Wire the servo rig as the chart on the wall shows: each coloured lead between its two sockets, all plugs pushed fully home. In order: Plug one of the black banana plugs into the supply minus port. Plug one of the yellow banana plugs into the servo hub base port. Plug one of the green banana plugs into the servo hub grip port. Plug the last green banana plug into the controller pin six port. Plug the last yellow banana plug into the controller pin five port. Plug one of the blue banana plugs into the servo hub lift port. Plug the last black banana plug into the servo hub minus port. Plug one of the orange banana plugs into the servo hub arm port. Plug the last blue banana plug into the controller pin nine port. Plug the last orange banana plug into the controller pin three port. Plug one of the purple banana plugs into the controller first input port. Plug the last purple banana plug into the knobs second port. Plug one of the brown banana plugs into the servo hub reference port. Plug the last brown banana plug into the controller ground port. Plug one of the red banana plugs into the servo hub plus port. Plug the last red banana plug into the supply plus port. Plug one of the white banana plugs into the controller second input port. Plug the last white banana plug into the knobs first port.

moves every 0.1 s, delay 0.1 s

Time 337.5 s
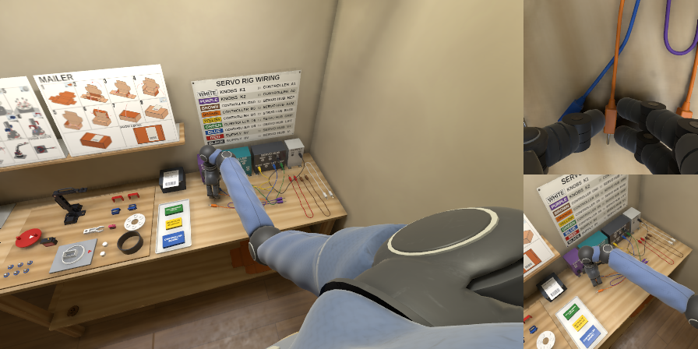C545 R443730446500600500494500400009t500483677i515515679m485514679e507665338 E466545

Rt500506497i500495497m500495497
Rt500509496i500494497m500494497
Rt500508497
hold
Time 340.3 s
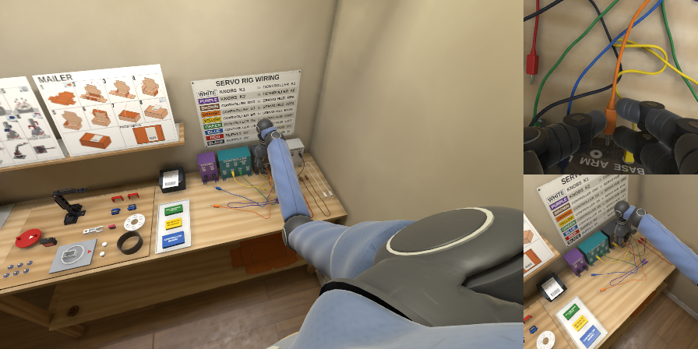C545 R510715475506600502406507467006t500485676i515514678m485513678e533664347 E466545

R498515513
R497507506
R498501500501500500500
hold
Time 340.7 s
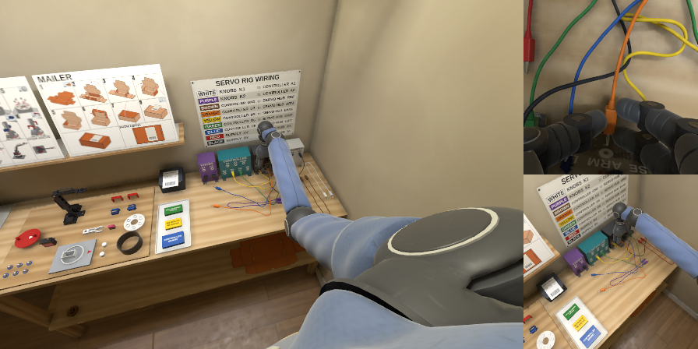C545 R511721480507600501405507469006t500485676i515514678m485513678e535660352 E466545

R499498498501500500500
R499499499
R499499503
R498498507501501500500
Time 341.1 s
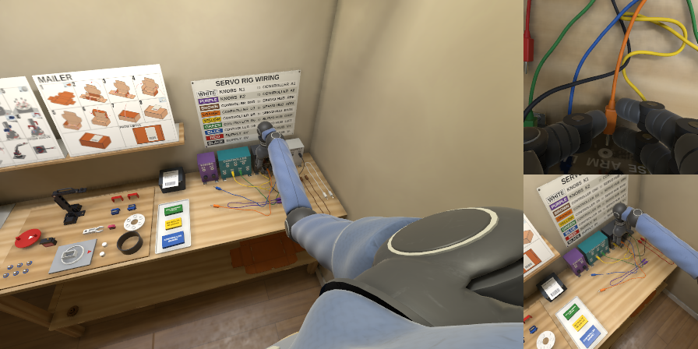C545 R510721481507600502405507469006t500485676i515514678m485513678e535661352 E466545

R497498507
R498497506
R499497503
hold
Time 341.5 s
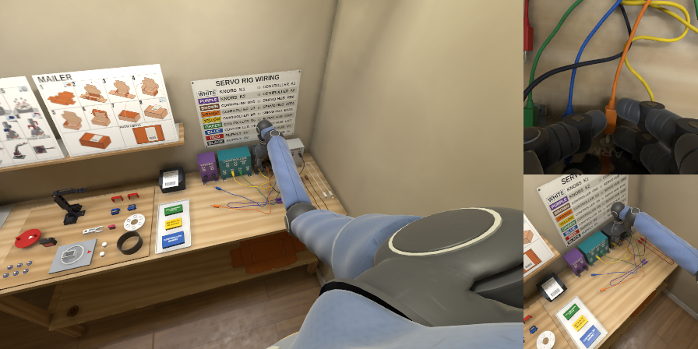C545 R509721484507600503405507470006t500485676i515514678m485513678e535658355 E466545

hold
hold
R499498500t500520491i500483493m500485494
R499498502500499500500t500525487i500479490m500480491
R499498504500497500500t500526487
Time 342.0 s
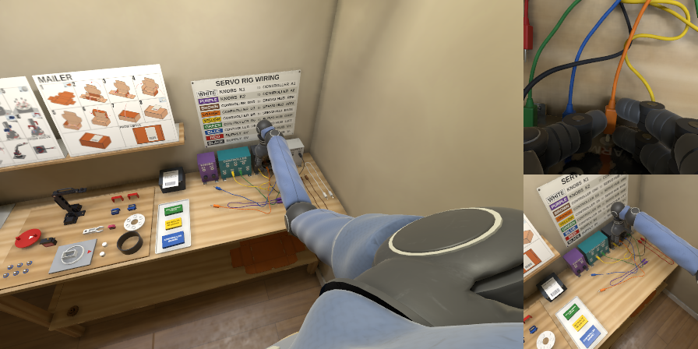C545 R509721484507600503405507470006t500485676i515514678m485513678e535658356 E466545

R499497504501495500500i500478490m500479491
R499497503501496500500
Rt500520491i500483493m500484493
R499498500t500507497i500494498m500494498
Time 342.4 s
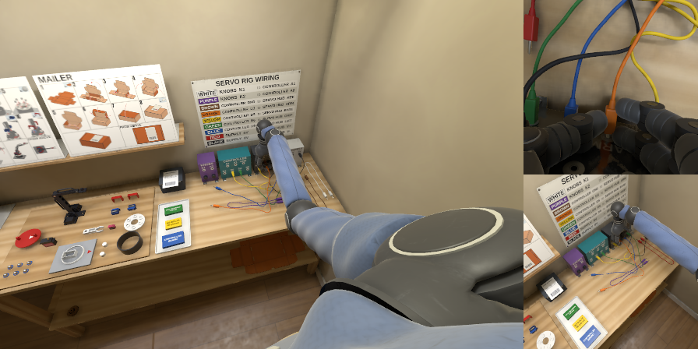C545 R509721486507600503407507464005t500485676i515514678m485513678e535657357 E466545

R499498498t500499500i500501500m500501500
Rt500498500i500502500m500502500
Rt500498500i500502500m500503500
hold
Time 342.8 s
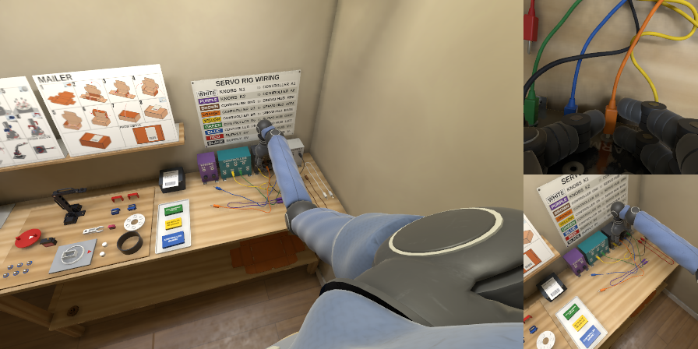C545 R509721485507600503407507465009t500483676i515516678m485514678e535657356 E466545

R500499497500501500500
R501501490499506500500
R502503483499510500500t500503500i500495500
R502502486500508500500t500504500
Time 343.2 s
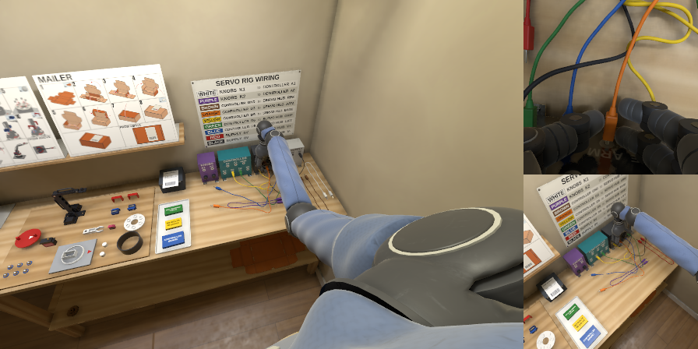C545 R510722482507600502405507470011t500482676i515516678m485514678e535658355 E466545

R501501493t500499501i500495500
R500501497t500498500i500494499
Ri500495500
Rt500507498i500496498m500497499
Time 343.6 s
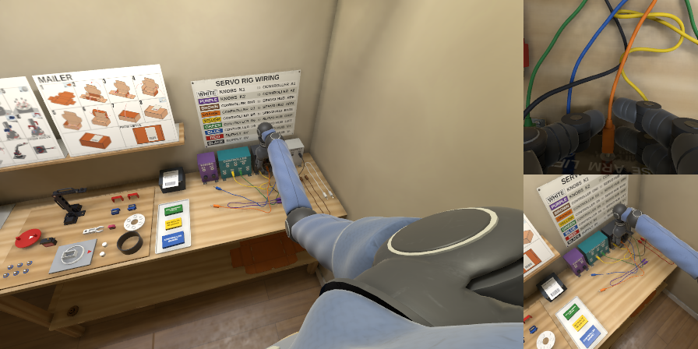C545 R510722481507600502403507475008t500482677i515510678m485514677e535661353 E466545

R500500499t500518493i500490495m500489496
Rt500527487i500483491m500482492
R499499500t500527486i500481490m500480491
R498499502
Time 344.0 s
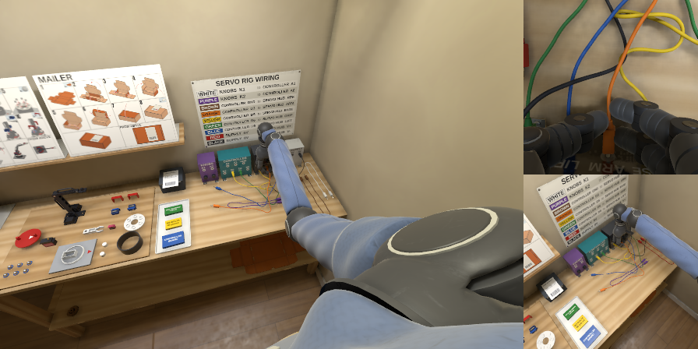C545 R510722481507600502403507475001t500487675i515507677m485513677e536661353 E466545

R498498503
R497498504
R497497505
R497497506
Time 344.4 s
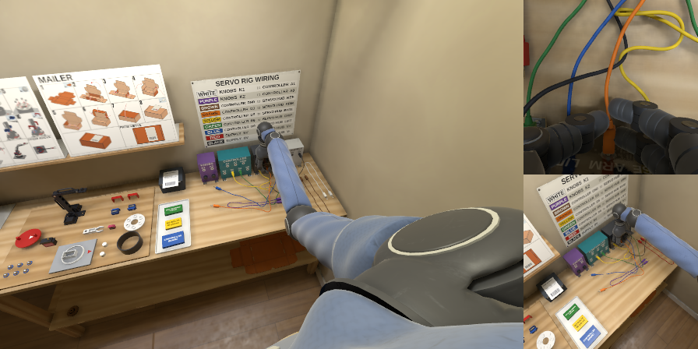C545 R510722482507600501403507475000t500487675i515507676m485513677e535660354 E466545

R497497506
R497497506
hold
hold
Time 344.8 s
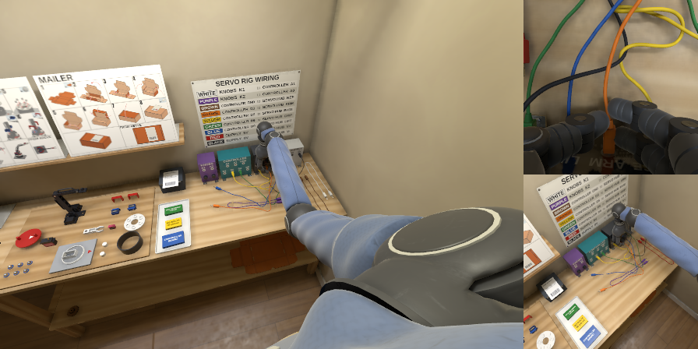C545 R510722483507600501403507475000t500487675i515506676m485513677e535659356 E466545

hold
R499498499
R500499497
Rt500517491i500490495m500487494
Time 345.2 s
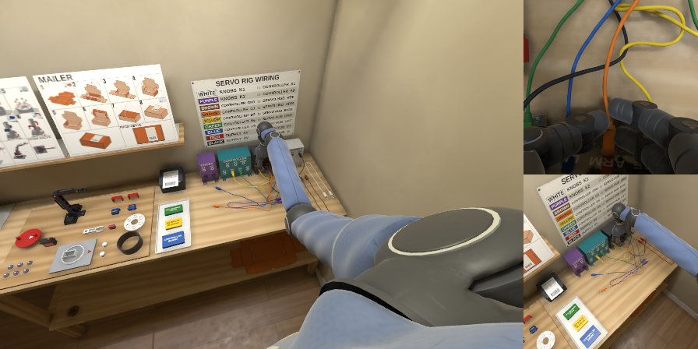C545 R510722482507600502403507476000t500487675i515506676m485513677e535659355 E466545

Rt500503498i500503500m500498499
Rt500493501i500512502m500506501
Rt500492501i500513501m500507501
Rt500492501i500511501m500507501
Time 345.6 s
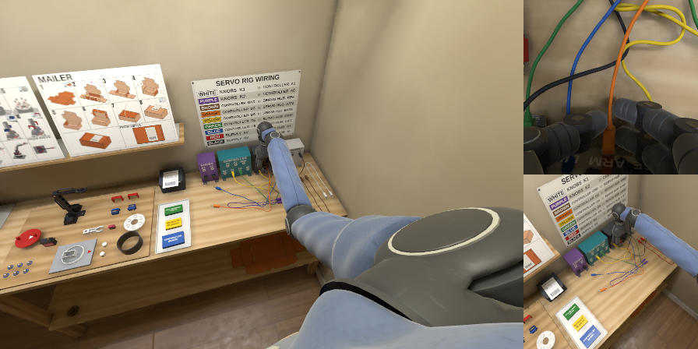C545 R510722482507600502403507476007t500484676i515513677m485514677e535659354 E466545

Rt500493501i500505500m500508501
Rt500495501m500508502
Ri500499500m500509502
Rm500509503
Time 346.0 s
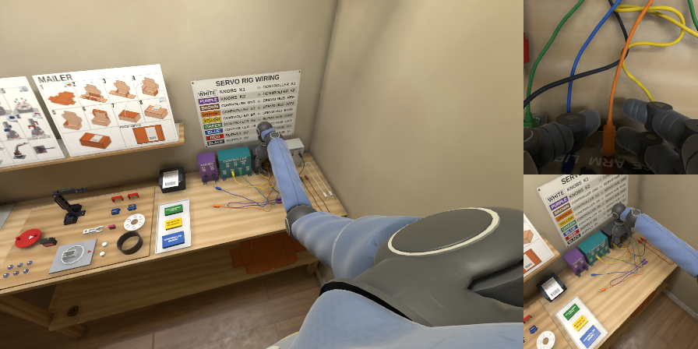C545 R510722482507600502403508476018t500478676i515520678m485516676e536660354 E466545

Rm500510503
R500499498m500510503
R500497497t500498501m500511503
R500488494t500499501
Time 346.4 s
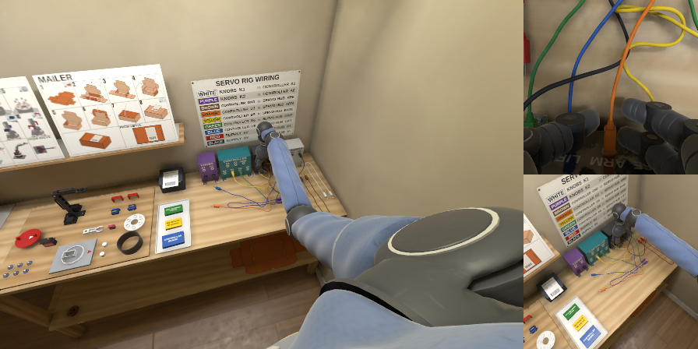C545 R510722482507600502403508476019t500477677i515520678m485518677e536660354 E466545

R497478490500498500500
R483477486500495501500t500502499m500503501
R468483482500491501500t500503499m500495499
R457491482500488500500m500493498
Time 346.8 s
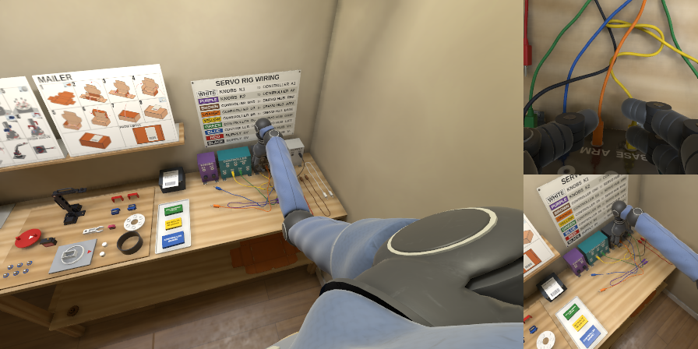C545 R505714477506600503405506470024t500477677i515520678m485527680e533662350 E466545

R452497483501488500500
R451499484501488501500
R451499484500487502500
R452499484501487502500
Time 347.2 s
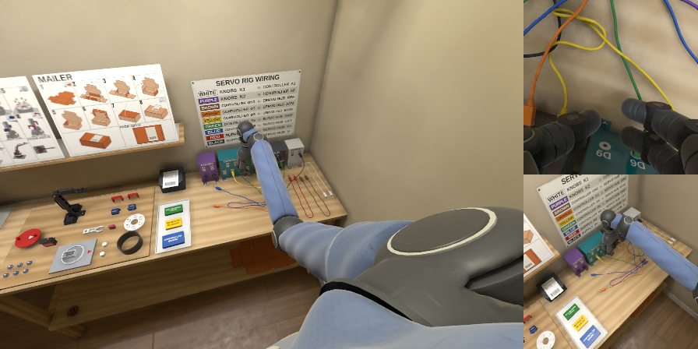C545 R484714470504600505412506453019t500479677i515520678m485520678e525664346 E466545

R451499483501487502500
R452499482501487501500
R451499483501487501500
R453500483501488502500
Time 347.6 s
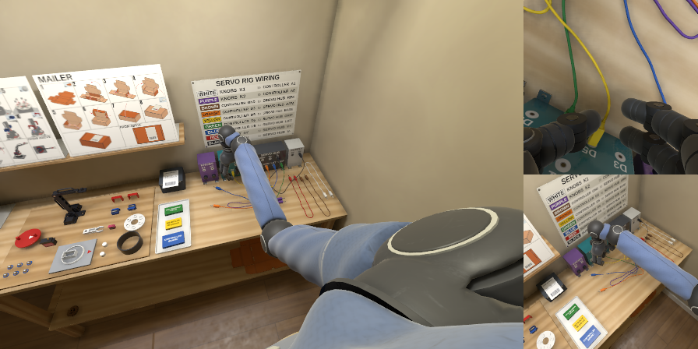C545 R463714463502600507423506436018t500479677i515520678m485520678e516664343 E466545

R454499484501489502500
R463499487500490501500
R475498491500493501500
R487498495
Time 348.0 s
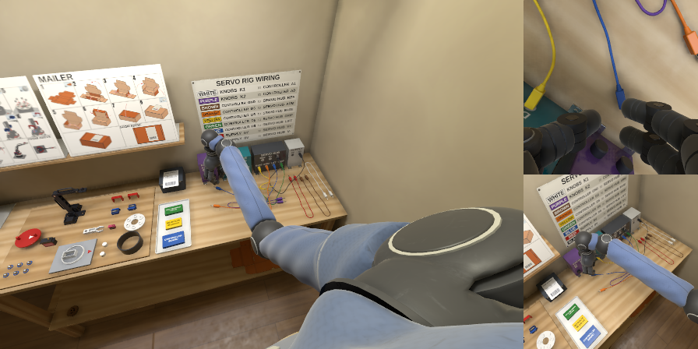C545 R445714458499600508434505425018t500479677i515520678m485520678e509663341 E466545

R496498497500499501500
hold
hold
R501502499499496500500
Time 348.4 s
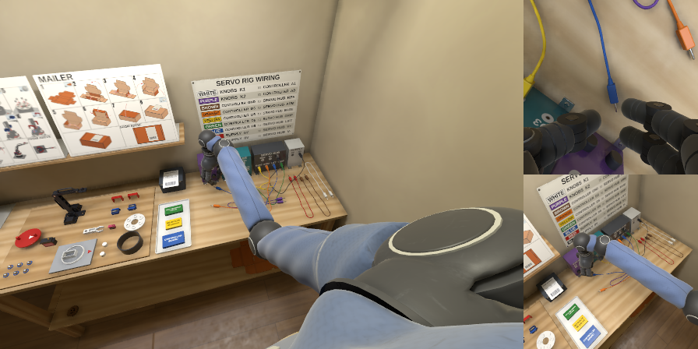C545 R443714457498600508436505424018t500479677i515520678m485520678e507662341 E466545

R502505498498491499500e499497504
R502507497497487499500
R502509497497485498500
R502510497497485498500
